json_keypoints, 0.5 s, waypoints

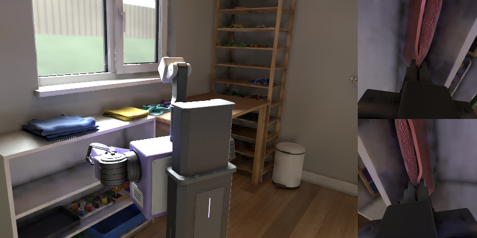R 744 -106 530, 82 32 -47, 44 17 88, 8. L 693 27 531, 82 32 -47, -44 -17 -88, 8. Base. Camera -853 544 1243, 83 -50 -25, -51 -86 3
{"right": {"points": [645.5, -143.9, 586.7, 738.1, -108.1, 517.9, 750.3, -103.3, 542.4]}, "left": {"points": [594.3, -11.6, 587.5, 687.0, 24.3, 518.7, 699.4, 29.1, 543.8]}, "base": [0.0, 0.0, 0.000]}

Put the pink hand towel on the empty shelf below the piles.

{"right": {"points": [643.8, -145.0, 592.2, 728.2, -112.3, 509.5, 752.0, -103.0, 552.5]}, "left": {"points": [592.9, -12.4, 593.3, 677.3, 20.6, 510.8, 700.9, 29.6, 553.6]}}
